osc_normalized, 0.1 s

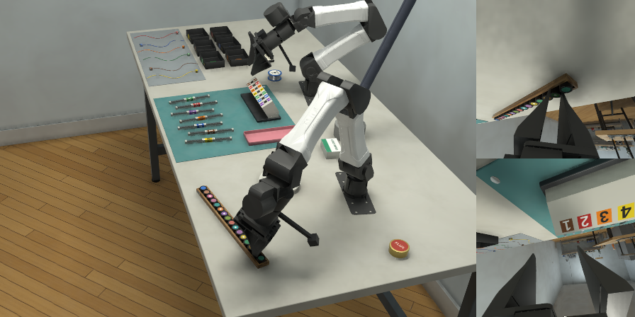R 285 -303 106, 81 3 -59, -4 100 -1, 75. L 367 542 25, 42 -16 -89, 49 87 7, 20. Camera 531 1583 1011, -9 -82 -56, -100 10 1

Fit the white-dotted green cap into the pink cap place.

[0.000, 0.000, 0.000, 0.000, 0.000, 0.000, -1.00, 0.000, 0.000, 0.000, 0.000, 0.000, 0.000, 0.36]
